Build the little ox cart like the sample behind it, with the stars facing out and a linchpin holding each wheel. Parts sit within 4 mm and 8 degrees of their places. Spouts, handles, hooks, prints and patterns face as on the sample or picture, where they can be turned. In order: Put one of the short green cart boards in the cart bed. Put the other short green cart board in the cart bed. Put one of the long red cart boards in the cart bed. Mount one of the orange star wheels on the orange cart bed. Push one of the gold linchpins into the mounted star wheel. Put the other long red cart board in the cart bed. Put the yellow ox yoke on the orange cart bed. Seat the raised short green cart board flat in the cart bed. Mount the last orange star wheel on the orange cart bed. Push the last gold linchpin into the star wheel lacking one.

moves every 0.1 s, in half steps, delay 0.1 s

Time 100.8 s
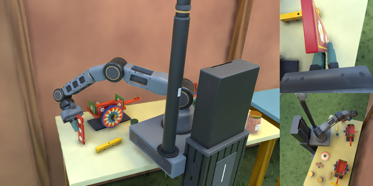C526 R431691529547571448426500433009e476611534

R487410532501500498500
R486396540505504498500
R489396543516512498500
R496402543525520497500
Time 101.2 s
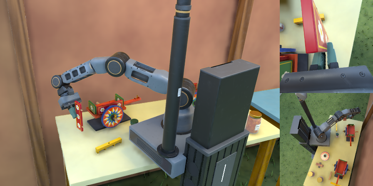C526 R428673535547571448425502434009e479604536

R501410546536528495500
R504416549543532494500
R508420550547534495500
R513424555547536495500
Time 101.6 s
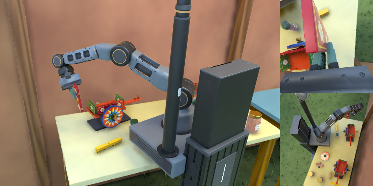C526 R428653545541582460414520453009e485592537

R518430559547536495500
R522436563547534495500
R530448566547534495500
R537462570547536495500
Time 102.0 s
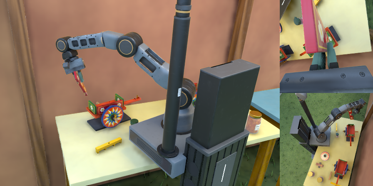C526 R432638558536591481407534487009e492581536

R540484572548536493500
R544506569548536493500
R544532563547534495500
R542552556547534495500
